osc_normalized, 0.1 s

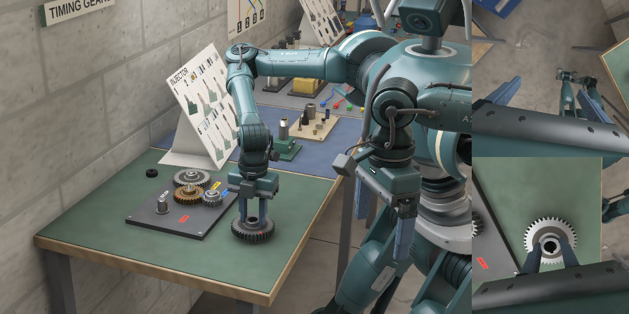R 361 -135 43, -1 0 -100, -77 64 0, 35. L 318 344 287, 0 0 -100, 0 -100 0, 110. Base. Camera 767 1049 789, -27 -87 -42, -96 29 0

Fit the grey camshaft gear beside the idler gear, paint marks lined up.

[0.089, -0.060, 0.095, -0.006, 0.001, 0.218, 1.00, 0.000, 0.000, 0.000, 0.000, 0.000, 0.000, -1.00, 0.000, 0.000, 0.000]
